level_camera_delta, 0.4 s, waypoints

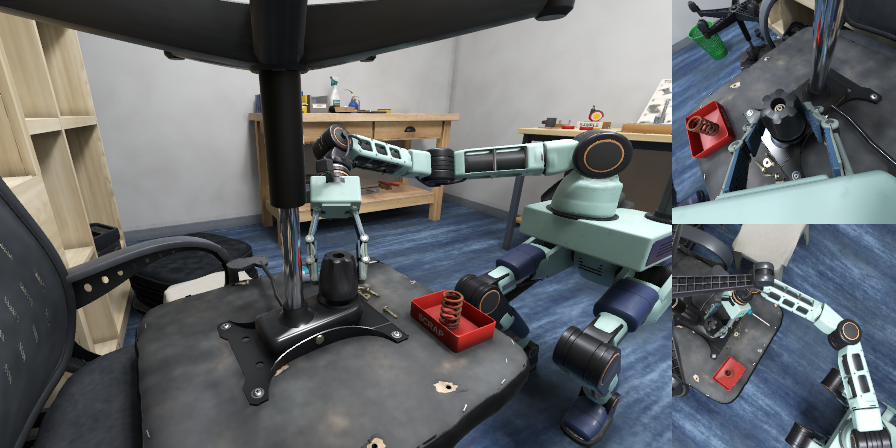R 5 259 493, 4 69 -73, -100 -1 -7, 68. Base. Camera 886, 0 33 94, 100 0 0

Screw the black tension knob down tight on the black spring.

R498500500500503501490 B500500500
